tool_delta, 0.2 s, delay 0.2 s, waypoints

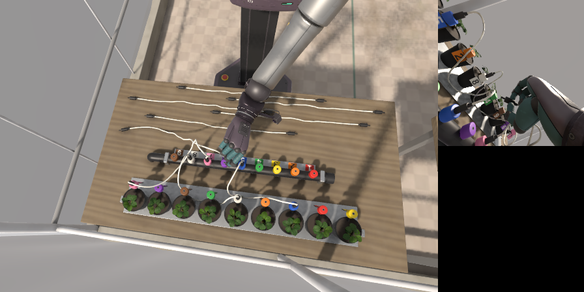R -33 752 202, -59 66 -46, 5 -54 -84, 0, tips 18 37 105, 19 57 107, 7 45 63, -10 43 55, -22 42 50. Base. Camera 909, -7 95 32, 100 7 0

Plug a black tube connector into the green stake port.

R487548536476484449500t504527480i506474478m500500500r500500499l500500500 B500500500
